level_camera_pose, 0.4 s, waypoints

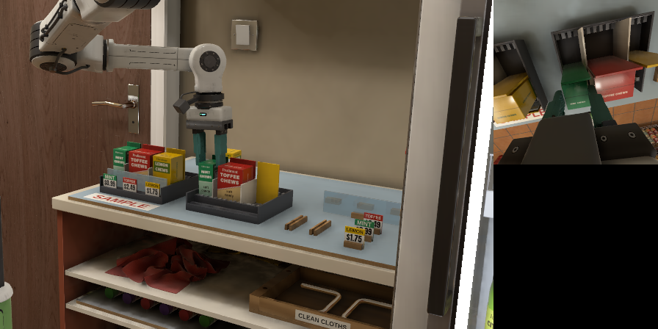R -70 322 1463, 6 100 -4, 87 -7 -48, 42. Base. Camera 436, 1 22 98, 100 -4 0
R482581616506600496587493452042 B500500500

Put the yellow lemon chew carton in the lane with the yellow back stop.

R482574616
